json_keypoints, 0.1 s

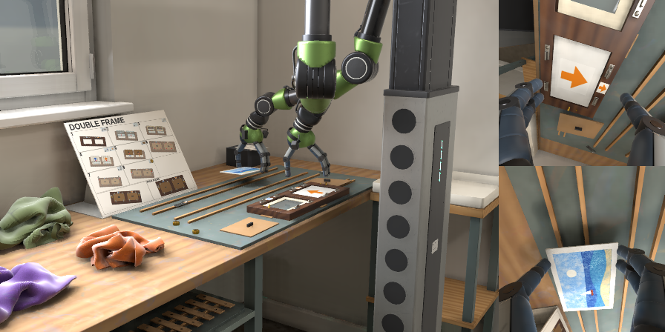R 534 -136 62, -5 7 -100, -100 4 5, 95, tips 0 -55 145, 12 57 146, -12 57 146. L 268 -70 90, -11 -17 -98, 98 16 -14, 114, tips 0 66 145, 12 -65 147, -12 -65 147. Base. Camera -673 1575 508, 57 -80 -21, -82 -58 0
{"right": {"points": [539.5, -144.3, 181.1, 591.1, -138.6, 58.6, 476.0, -133.6, 64.6], "thumb": [0.0, -55.1, 145.4], "index": [11.5, 57.3, 146.4], "middle": [-11.5, 57.4, 146.4]}, "left": {"points": [281.2, -48.7, 207.4, 333.5, -58.6, 80.6, 202.3, -80.4, 99.3], "thumb": [0.0, 66.4, 145.3], "index": [11.5, -65.0, 146.6], "middle": [-11.5, -65.1, 146.7]}, "base": [0.0, 0.0, 0.000]}

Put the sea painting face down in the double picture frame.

{"right": {"points": [528.6, -168.7, 200.4, 548.8, -133.4, 76.8, 453.4, -119.3, 106.4], "thumb": [0.0, -45.9, 146.1], "index": [11.5, 48.3, 147.3], "middle": [-11.5, 49.4, 147.3]}, "left": {"points": [329.5, -1.4, 225.7, 363.3, -33.6, 96.4, 248.7, -81.0, 148.0], "index": [11.5, -64.5, 146.6], "middle": [-11.5, -65.4, 146.8]}, "base": [-0.2, 0.2, 0.000]}
